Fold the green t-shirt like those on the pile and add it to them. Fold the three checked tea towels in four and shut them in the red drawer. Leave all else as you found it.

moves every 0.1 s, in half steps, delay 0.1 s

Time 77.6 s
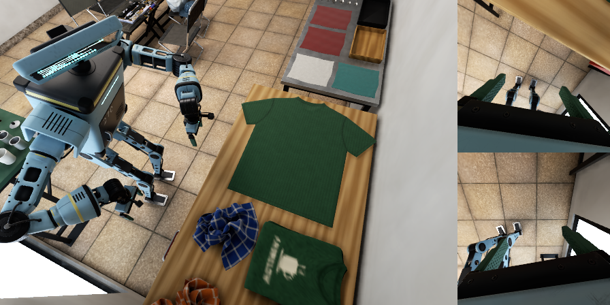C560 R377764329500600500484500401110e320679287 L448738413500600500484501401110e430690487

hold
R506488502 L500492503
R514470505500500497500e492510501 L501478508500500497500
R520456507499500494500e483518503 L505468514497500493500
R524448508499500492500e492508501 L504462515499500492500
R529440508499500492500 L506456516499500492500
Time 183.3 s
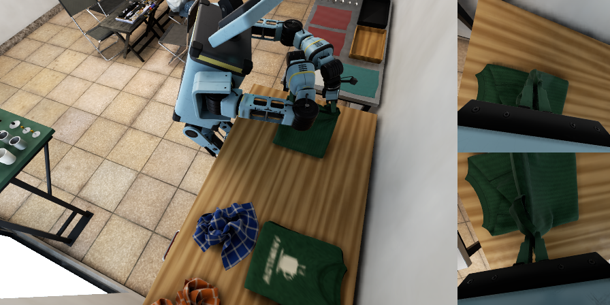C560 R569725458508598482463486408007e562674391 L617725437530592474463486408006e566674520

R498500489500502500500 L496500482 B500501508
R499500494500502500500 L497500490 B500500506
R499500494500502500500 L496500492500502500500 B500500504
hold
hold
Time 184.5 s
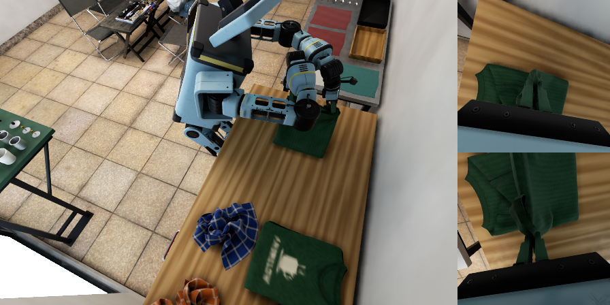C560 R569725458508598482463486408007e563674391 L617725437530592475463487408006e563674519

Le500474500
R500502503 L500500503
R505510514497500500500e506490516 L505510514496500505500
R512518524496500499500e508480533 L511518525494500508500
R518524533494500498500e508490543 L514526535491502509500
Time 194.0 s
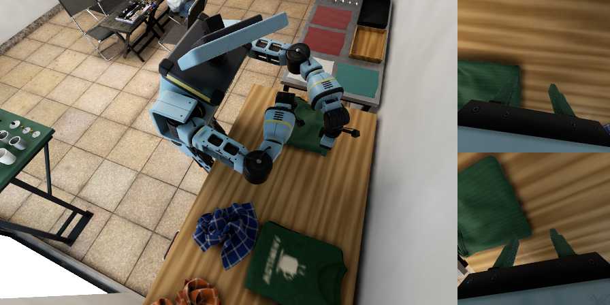C560 R554729410512599502449508415064e517679338 L600730387516599501450509414064e564663458

R507570542509484494500e505540521 L512570555506486492500
R504568535508488496500 L509564549505490494500
R502564528507490497500 L506558539505492496500
R498556523507492497497 L507550532505492496500
R497532510504494498497 L502528518
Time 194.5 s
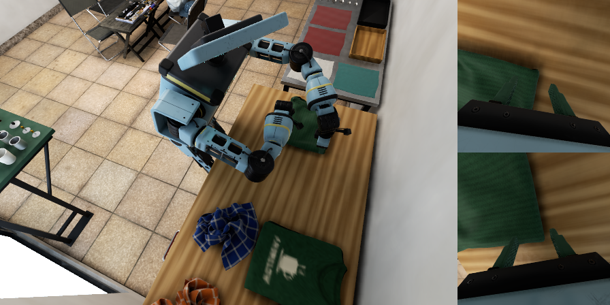C560 R557748420515598510461515409064e518690344 L603748401521597508462516409064e569669466

hold
R500500500 L502498501
hold
hold
hold
R500506497 L501508498500500500497
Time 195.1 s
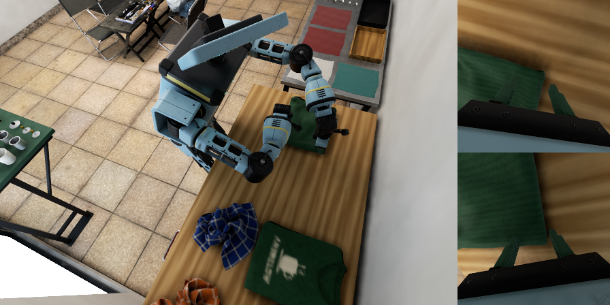C560 R557752422516598512464517408061e518693345 L604752404522597510464517408064e569670467

R498514496500500500497 L500518497
R498522496 L500526497500500500496
R499526494 L500526497500500500497
R497528493 L500528497
R497526493 L500528497
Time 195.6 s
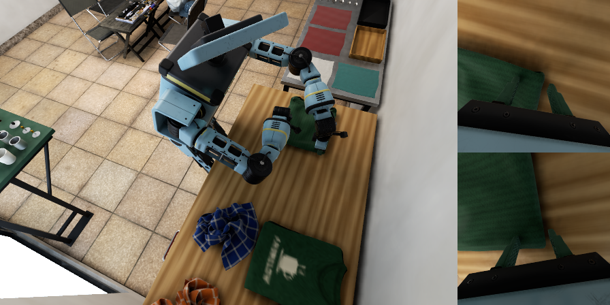C560 R557757421516598512464517408058e517695345 L604757403522597510464517408058e569674465

R498522496 L501524498
R498518496500500500497e498502499 L503520500e496506492
R500512497
L500502497
R501506498500500500497
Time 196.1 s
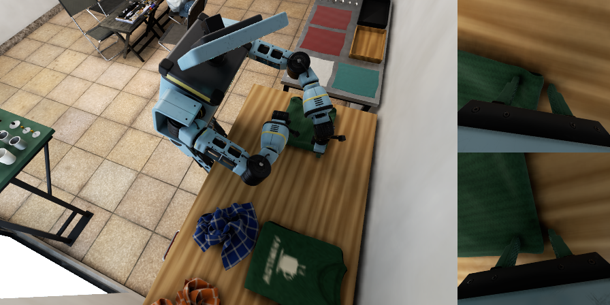C560 R556761420516598512464517408058e516697344 L604762403522597510464518408058e567677463

hold
R500506500
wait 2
L502504501
L502508501
hold
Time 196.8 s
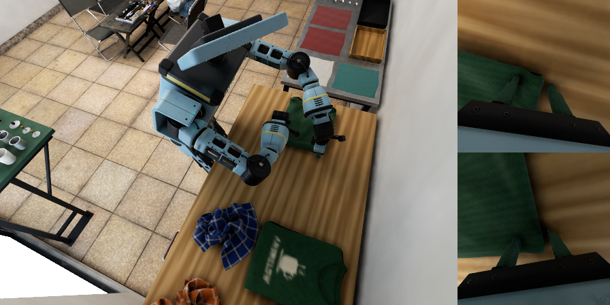C560 R556761420516598512464517408055e516697344 L604763403522597510464517408058e567677463

L502508501
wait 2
R500506503501500498494 L502508501501500498491
R502506504504500498487 L502508504504500498484
R504506508 L504508508
R503506507504500498490 L504508508504500498492
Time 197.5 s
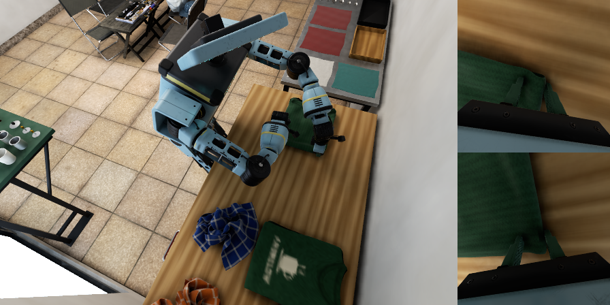C560 R556762420516598513464518409043e515697344 L604763403523597510464518409042e567677463

R504506508506500499490 L506508509507500497500
R502506504504500501494 L504508508506500499492
R502506504504500498500 L504508508506500499500
R503506507504500498490 L503508507504500498492
R503506507504500498490 L503510507504500498500
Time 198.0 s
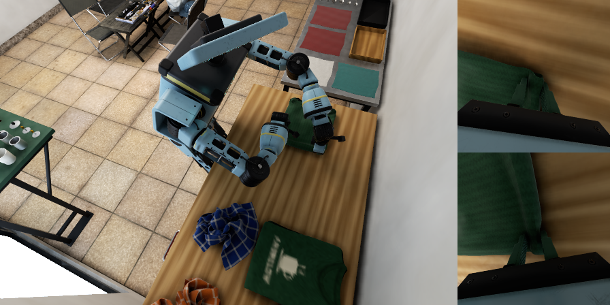C560 R557761422518597517464523409022e515698343 L604763404524596514464523410022e567678462

R502508504503500500493 L502510504504500498490
R502508504504500501500 L504510505506500499490
R503510502506500499492 L504512505504500501492
R502508504 L503512507504500498500
R500510503503500500495 L503512510504500498493
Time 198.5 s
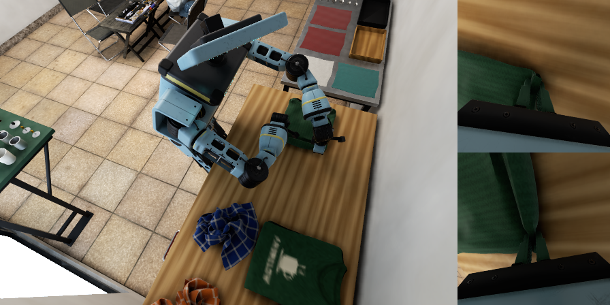C560 R558761423520595522465528411010e514700342 L605763405526595518465527410014e566678461

R502512504503500500495 L503512510506500499493
R501512506504500501500 L506512509506500499494
L505512506503500500494
L504512505502500501494
hold
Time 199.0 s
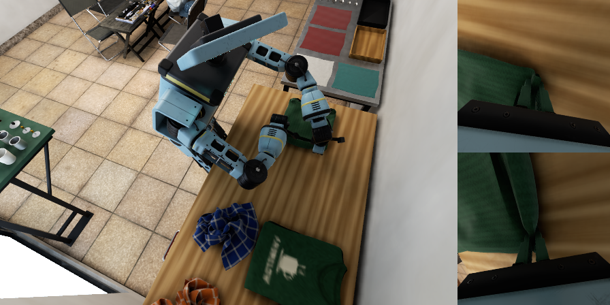C560 R558761424521594525465531412008e513701342 L605763406528594522465531412012e565678459

hold
R499496504 L504496505497498500500
R501480506496500502500 L504480505496498502500
R501466508493500503500 L502466504496500502500
R501456508 L499458502496500502500
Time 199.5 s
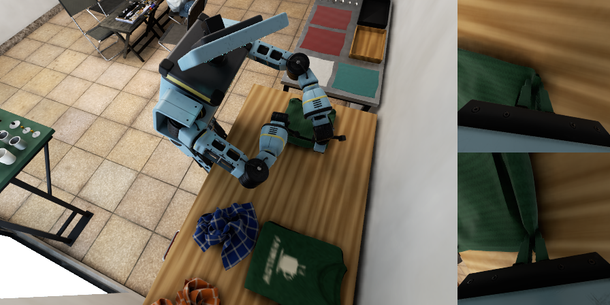C560 R558758424521595523465529411008e514700342 L606760407527594521465529411011e566677461

R500454503496500502500e515466506 L500454500494500501500
R502452501495500504500 L501452498493500503500e508462516
R502448501493500503500 L500450500495500504500
R500446500493500503500 L500446500495500504500
R498446499493498503500 L498444499493500503500
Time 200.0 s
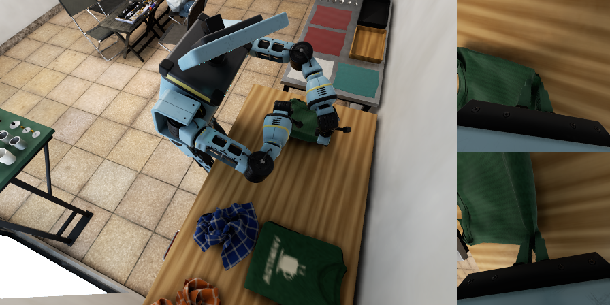C560 R558745425519597518464524410008e518691344 L605746407525596516464524410011e569667466

R498442499493498503500 L498442499493498503500
R500438497492496504500 L498440499493496503500
R499436494492494504500e509454504 L501434498493494503500e498462513
R498434489493492503500e506452499 L500432497493492503500
R497432483493492503500e502454497 L500430497493492503500
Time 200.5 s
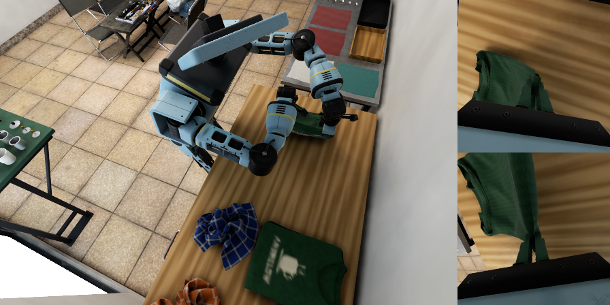C560 R558727424516598512468517407008e521680346 L606729406522597510467517407011e570658472

R497430480493492503500e499456494 L500430497493490503500
R495430479493492503500 L502426497493490503500
R495434476492492504500 L502432497493492503500
R497434473492490504500 L502432497493490503500
R498434469490484503500 L502432497490484503500
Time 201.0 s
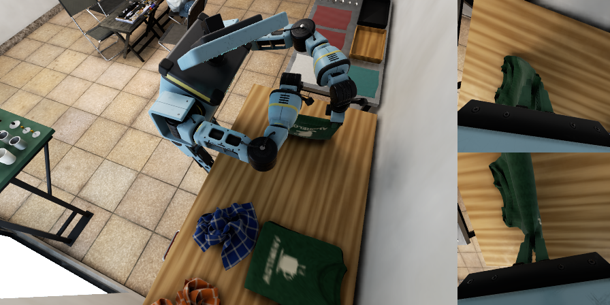C560 R557708418512599507475510404008e521668345 L606709406520598506475511404011e569648475

R497434466489478502500 L504434495488480503500
R500434458488476503500e487448488 L505436494488476503500e490472500
R503436451488476503500e477432484 L506436495490474503500e485470494
R504440444488474503500e472434480 L505438494490474503500
R505442442488474503500e473440483 L506444492488476503500
